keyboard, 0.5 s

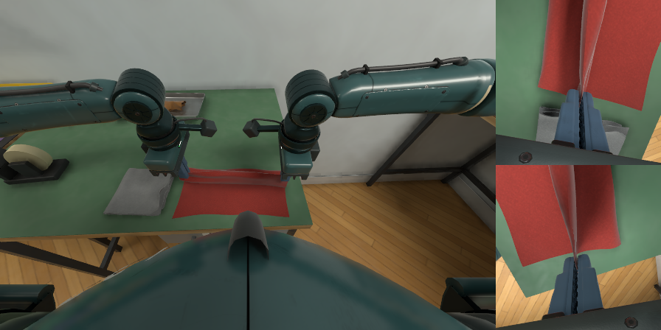R 90 342 256, 1 100 10, 3 -10 99, 2. L -156 342 265, 0 99 11, -4 11 -99, 2. Base. Head 0 50. Camera 1229, 0 77 64, 100 0 0

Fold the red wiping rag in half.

R> a1 f22 s24 i1 x2 L> a2 f23 s24 i1 x2
